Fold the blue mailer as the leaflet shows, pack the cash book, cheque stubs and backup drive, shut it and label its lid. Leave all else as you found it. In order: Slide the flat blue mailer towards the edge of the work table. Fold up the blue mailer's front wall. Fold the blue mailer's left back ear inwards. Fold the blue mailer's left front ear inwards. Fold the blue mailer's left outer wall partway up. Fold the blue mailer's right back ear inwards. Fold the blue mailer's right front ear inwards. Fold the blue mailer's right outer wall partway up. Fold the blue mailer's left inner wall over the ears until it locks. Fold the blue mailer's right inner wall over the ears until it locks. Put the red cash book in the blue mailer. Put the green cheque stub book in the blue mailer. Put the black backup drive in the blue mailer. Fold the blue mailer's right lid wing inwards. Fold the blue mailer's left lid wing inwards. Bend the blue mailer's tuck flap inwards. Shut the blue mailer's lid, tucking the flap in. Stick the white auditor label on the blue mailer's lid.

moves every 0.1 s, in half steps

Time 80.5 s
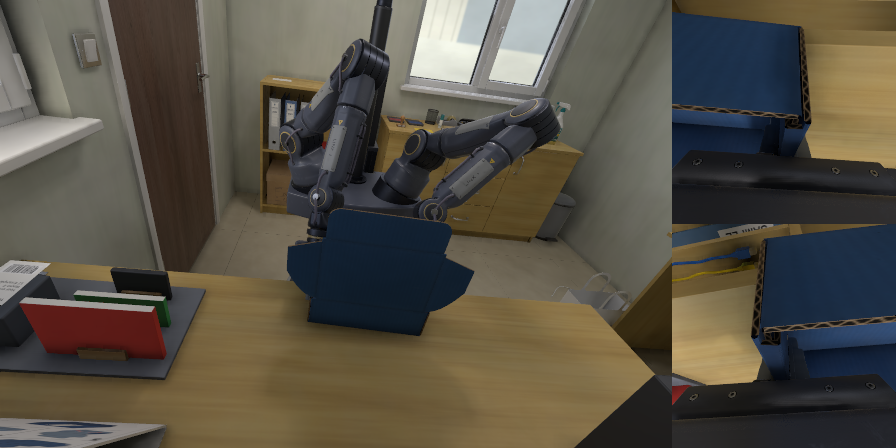C532 R504634383497584446600500494010e518516450 L565634381497585447600500495009e619532438

R496524502
R496524500e542534494
R498524500e550536497
R498522500e546534499
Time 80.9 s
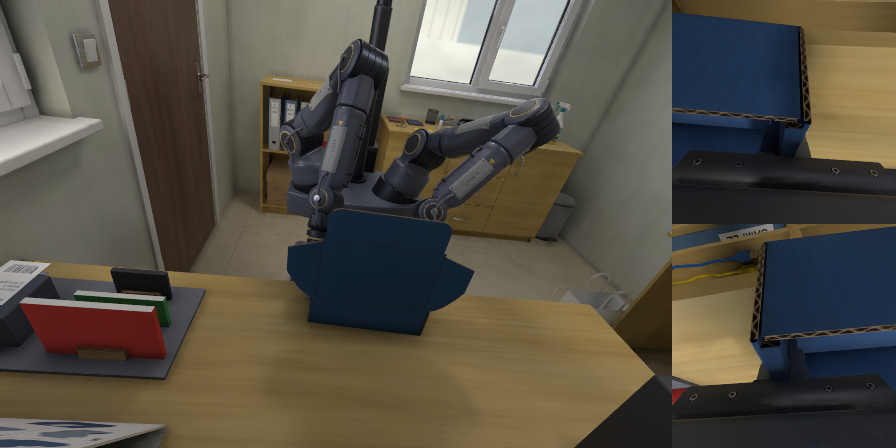C532 R504635383497585448600500494010e518517449 L565634381497585447600500495009e619532437

R498516500e538526502
R496508500e535520505
R498500500e531514507
R498496500e527508509
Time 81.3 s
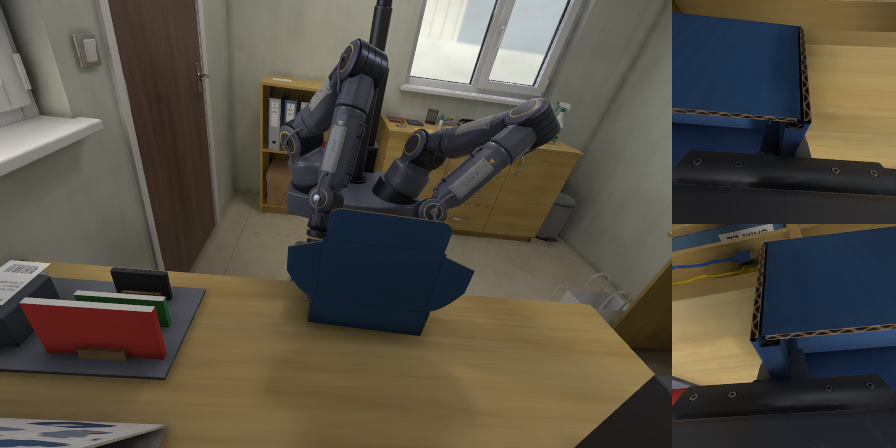C532 R504635383497585448600500494010e518516450 L565634381497585447600500495009e619532438

R498496500e523508508
R498496500e519506506
Re514506503
hold
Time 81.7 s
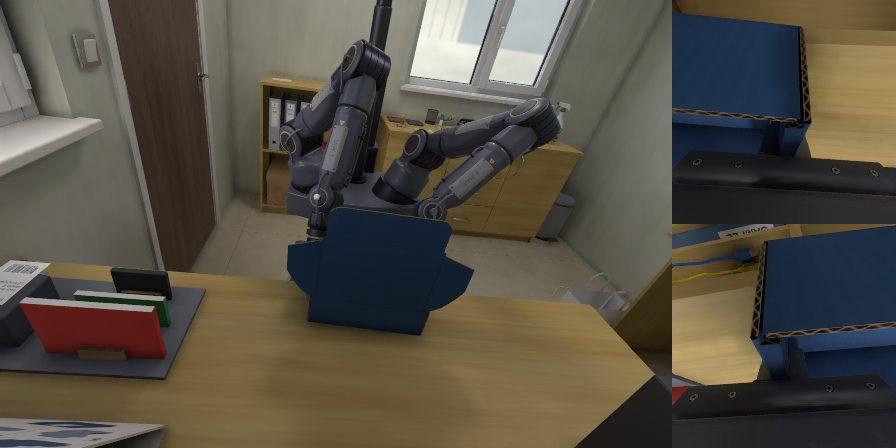C532 R503634383497584447600500494010e519517450 L565634381497584446600500495009e619532438

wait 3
R496498500
hold
R494500501
hold
hold
R496500500498500502490 L502502500498498500521
hold
hold
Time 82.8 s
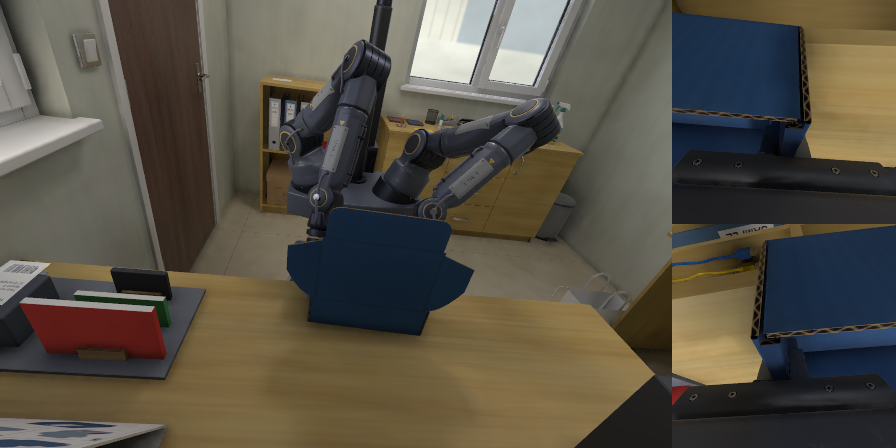C532 R503634383497584446600500494010e519517450 L565634381497584446600500495009e619532437

hold
hold
hold
hold
hold
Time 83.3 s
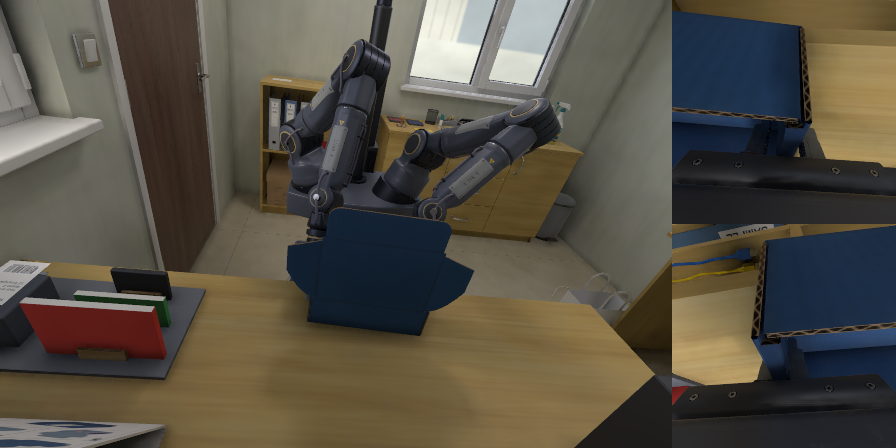C532 R503634383497585447600500494009e519517450 L565634381497584446600500496030e619532437

L501490508
L502468522
L503440534
L504418544
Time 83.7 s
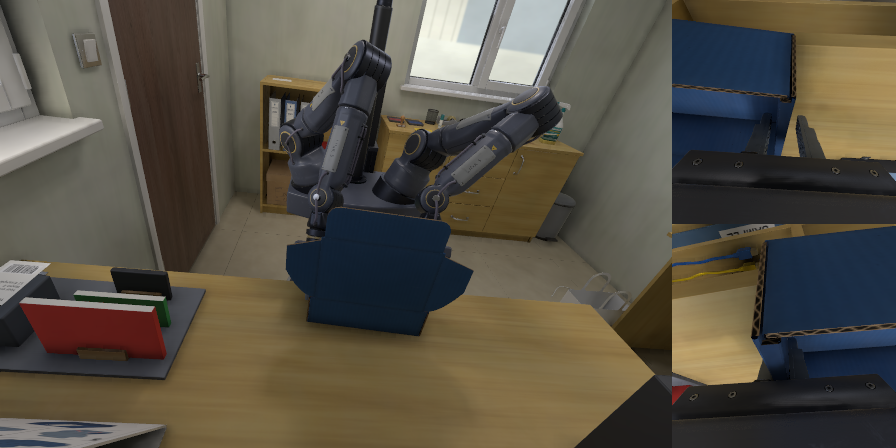C532 R503634383497584446600500494009e519517450 L566626386497584446600500496030e620527442

R498498498498498500500 L512406541
R499498494498492500500 L525400526502500502500e513430591
R501496490498490500500 L535412511511502507470e531456587
R501496492498490500500 L542430500519506514500e545484572
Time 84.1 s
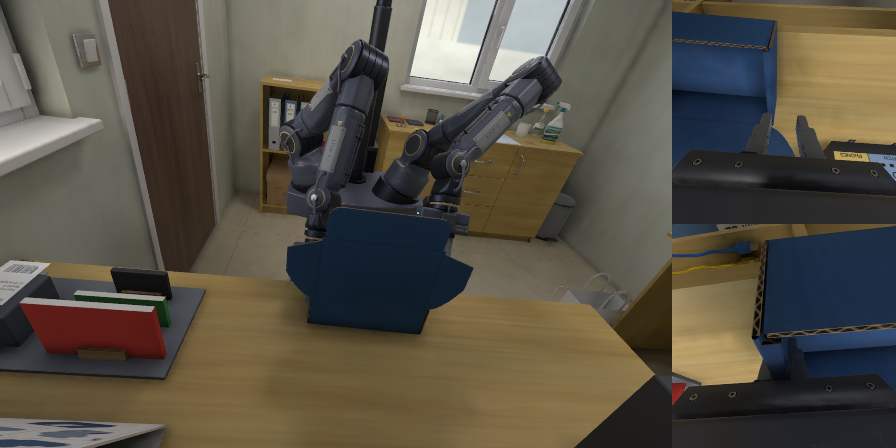C532 R503634381499584446600500499009e518517449 L572606391494587450600504495030e623513461

R503496494500492500500 L548440493526508522500e554506553
R502496496500494500500 L553444489535510527500e563532530
L557444488541512532500e567556505
L559442488546514536500e561570482
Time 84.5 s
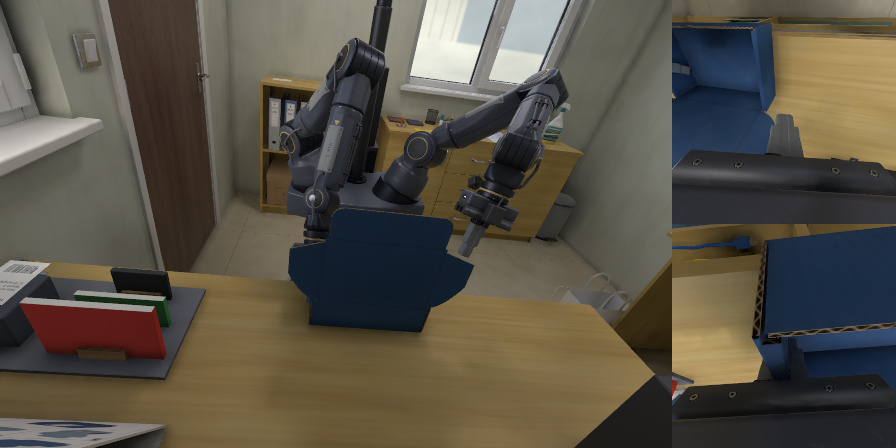C532 R503634380501584446600500503009e516516449 L584594388472593476596526492000e636518468

L557444490546514536500
L548454493537512530500
L536466494528508521500
L516480498517504510500
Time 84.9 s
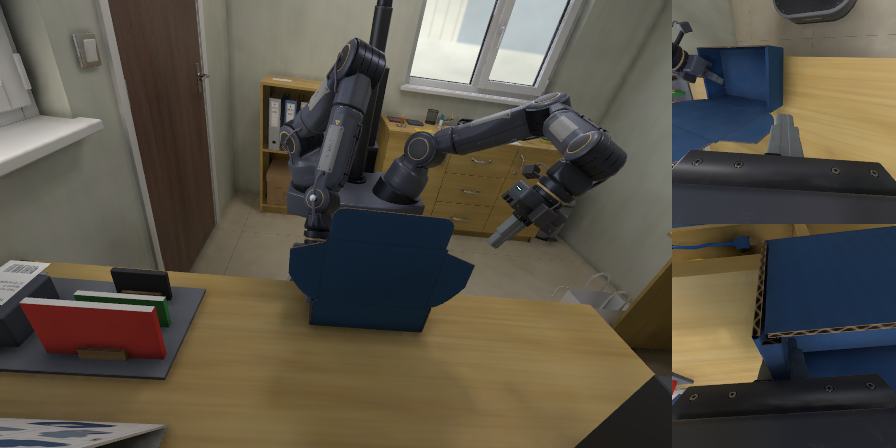C532 R504634380501584446600501503009e516516449 L594585386453588502588547494000e642530461

L504494502
hold
hold
hold
hold
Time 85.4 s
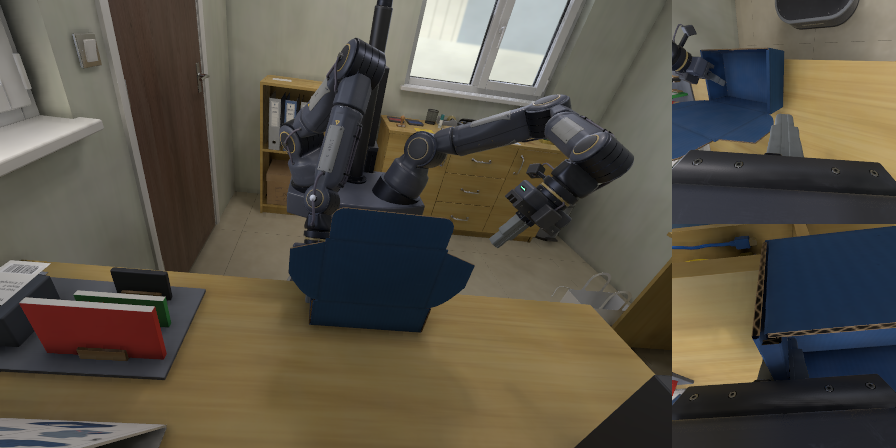C532 R503634380501584446600500502009e516516449 L594585386453588503588547495000e642531460

B501497500
B506487500
B513473500
B519461500
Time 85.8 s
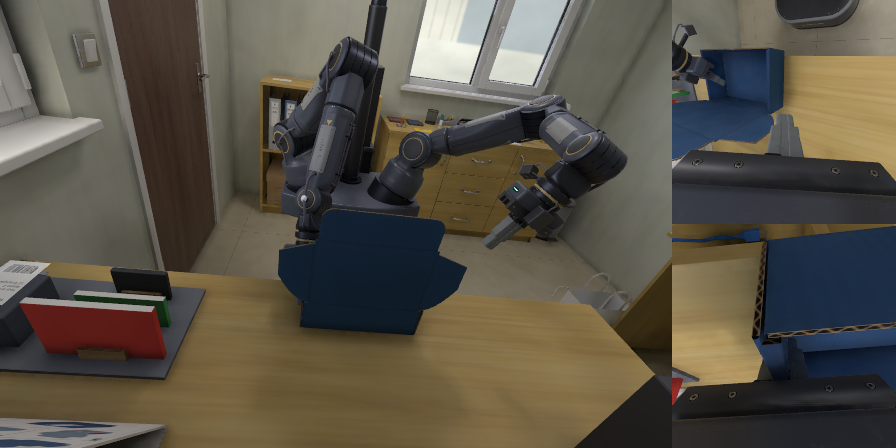C532 R499633378501584446600501502009e510516446 L590585384453588503588547495000e636531457

B523453501
B524452501
B521456500
B516467500
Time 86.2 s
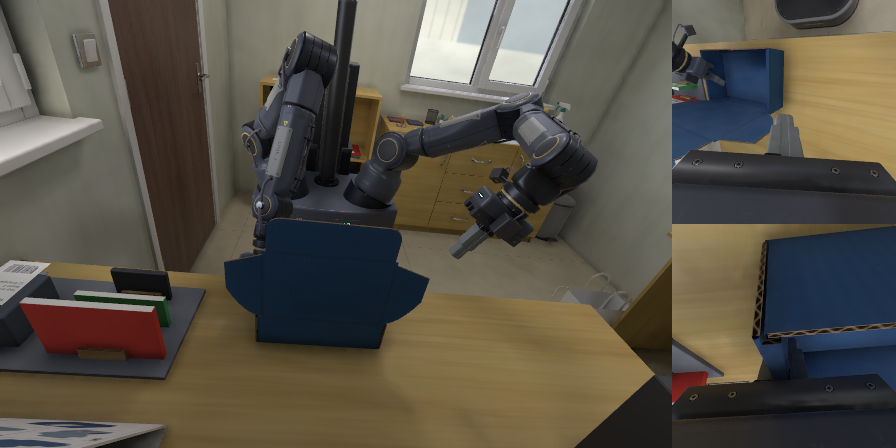C532 R476634366501584446600500503009e490516436 L567585372453588503588547495000e617531447

B510480500
hold
hold
hold
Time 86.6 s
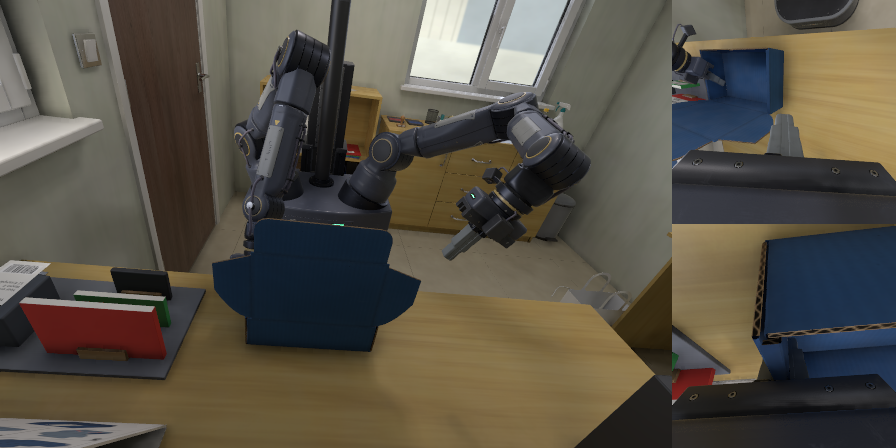C532 R474634365501584446600501503009e486516433 L564585371453588503588547495000e612531445

hold
hold
hold
hold
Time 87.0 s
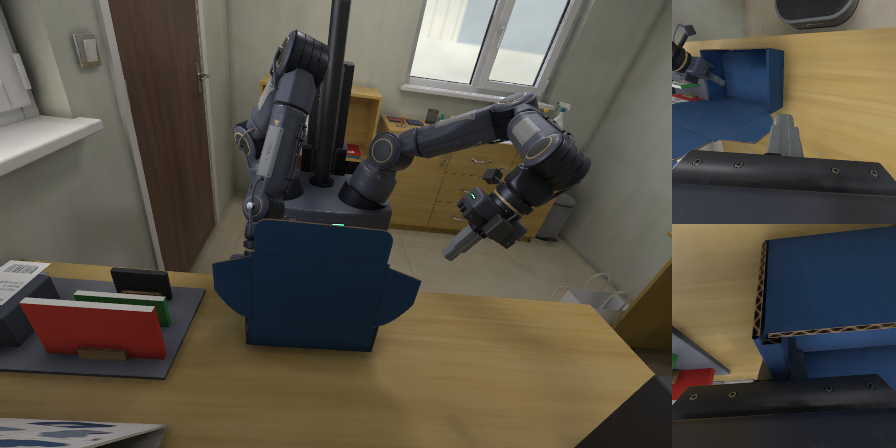C532 R473634365501584446600500503009e485516433 L564585371453588503588547495000e612531445

R498502502
R498506502500500500521
hold
hold
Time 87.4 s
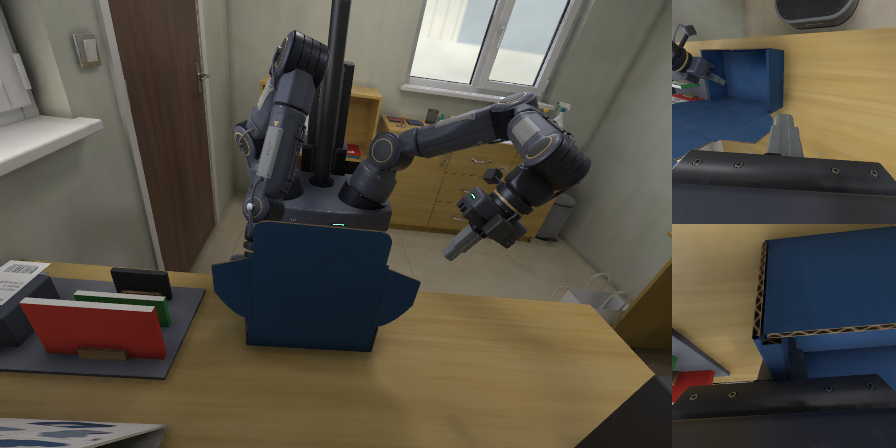C532 R473634365501584446600500503009e485516433 L564585371453588503588547495000e612531445

hold
hold
hold
hold
hold
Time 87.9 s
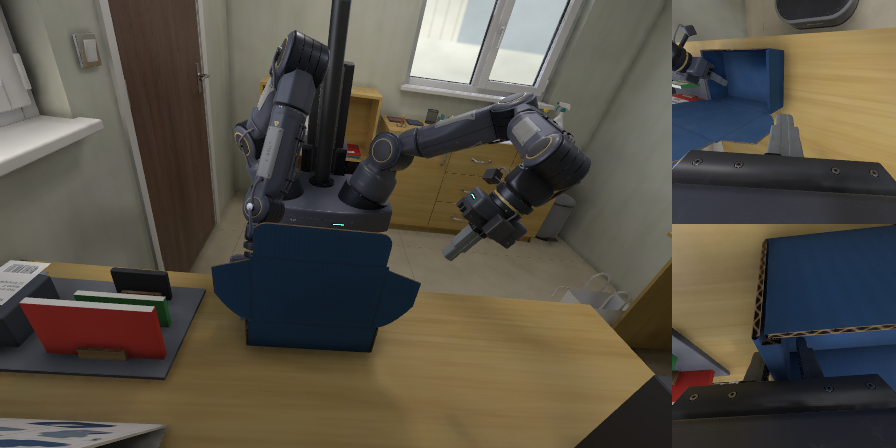C532 R473634365501584446600500503030e485516433 L564585371453588503588547495000e612531445

R498498502
R497484512
R498466524
R498446536
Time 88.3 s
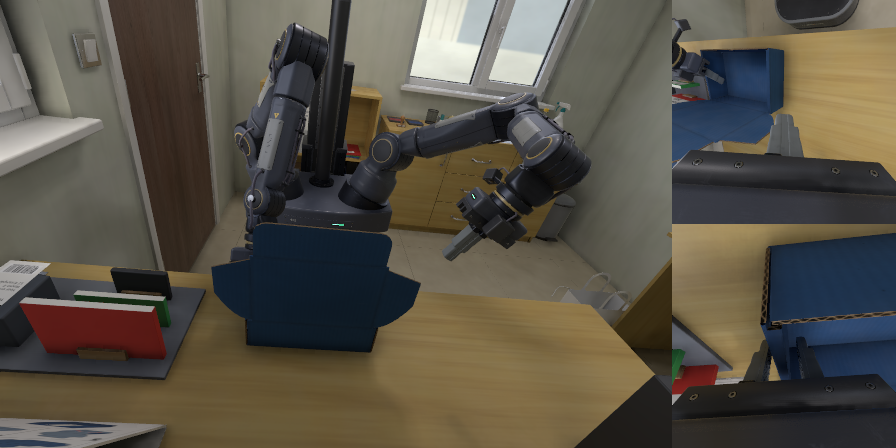C532 R473631367501584446600500503030e484513436 L564585371453588503588547495000e612531445

R494432541
R487424535
R482422526
R478420516
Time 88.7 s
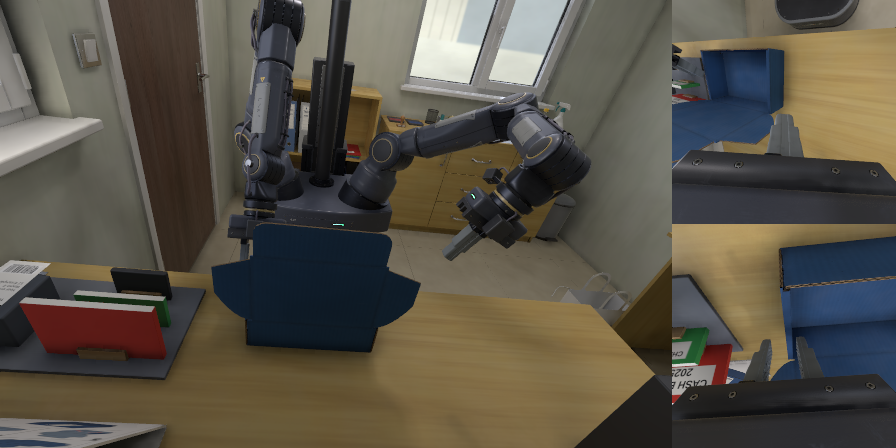C532 R471613375501584446600500503030e470500449 L564585371453588503588547495000e612531445

R471420511
R458408500502496502500
R447402491504488504515
R446426479507474507500
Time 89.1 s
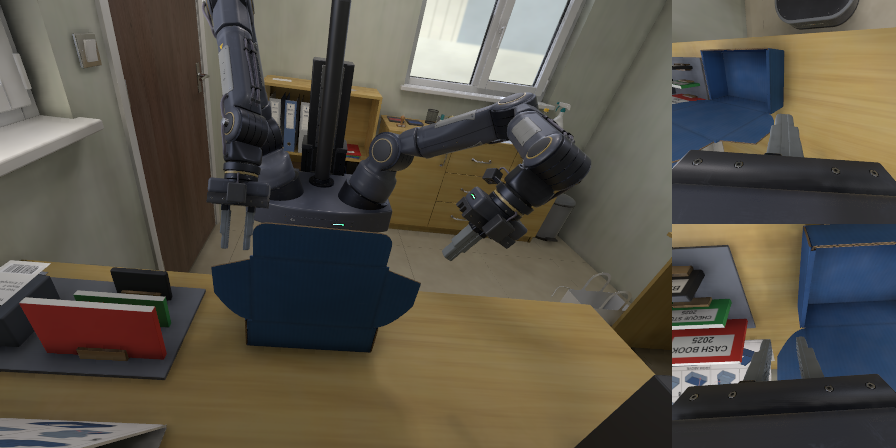C532 R462594374503585448600502509030e441494461 L564585371453588503588547495000e612531445

R455462468511460511500
R460480462514452515500
R460486460516446517500
R455492452518436518500
